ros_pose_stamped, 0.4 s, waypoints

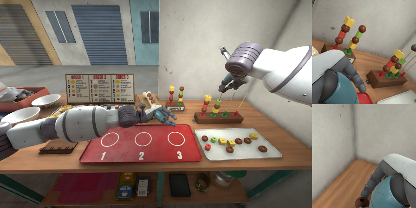R 839 -277 248, 46 18 -87, 36 -93 -1, 10, tips 21 36 153, 24 76 154, 9 56 78. L 681 -5 105, -7 -89 -44, -100 6 3, 16, tips 21 -32 153, 23 -83 155, 8 -54 92. Base. Head 10 34. Camera 242 16 505, 82 14 -56, 17 -98 0
right_pose: {position: {x: 0.8389, y: -0.2771, z: 0.2480}, orientation: {x: -0.950, y: -0.174, z: -0.253, w: 0.051}}
right_gripper: {position: 0.0095}
right_thumb: {thumb_x: 0.0214, thumb_y: 0.0362, thumb_z: 0.1526}
right_index: {index_x: 0.0237, index_y: 0.0764, index_z: 0.1540}
right_middle: {middle_x: 0.0091, middle_y: 0.0559, middle_z: 0.0782}
left_pose: {position: {x: 0.6809, y: -0.0048, z: 0.1054}, orientation: {x: 0.587, y: -0.614, z: 0.353, w: 0.392}}
left_gripper: {position: 0.0158}
left_thumb: {thumb_x: 0.0212, thumb_y: -0.0324, thumb_z: 0.1534}
left_index: {index_x: 0.0226, index_y: -0.0833, index_z: 0.1553}
left_middle: {middle_x: 0.0081, middle_y: -0.0540, middle_z: 0.0922}
base: {forward: 0.0000, left: 0.0000, turn_left: 0.000}
head: {pan: 0.174, tilt: 0.592}

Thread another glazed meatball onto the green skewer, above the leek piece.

right_pose: {position: {x: 0.8391, y: -0.2775, z: 0.2260}, orientation: {x: -0.950, y: -0.174, z: -0.253, w: 0.051}}
right_gripper: {position: 0.0000}
right_thumb: {thumb_x: 0.0225, thumb_y: 0.0449, thumb_z: 0.1506}
right_index: {index_x: 0.0247, index_y: 0.0682, index_z: 0.1516}
right_middle: {middle_x: 0.0091, middle_y: 0.0559, middle_z: 0.0781}
left_pose: {position: {x: 0.6805, y: -0.0049, z: 0.1064}, orientation: {x: 0.586, y: -0.615, z: 0.353, w: 0.392}}
left_gripper: {position: 0.0160}
left_thumb: {thumb_x: 0.0214, thumb_y: -0.0325, thumb_z: 0.1534}
left_index: {index_x: 0.0229, index_y: -0.0825, index_z: 0.1552}
left_middle: {middle_x: 0.0085, middle_y: -0.0541, middle_z: 0.0919}
base: {forward: -0.0002, left: 0.0001, turn_left: 0.000}
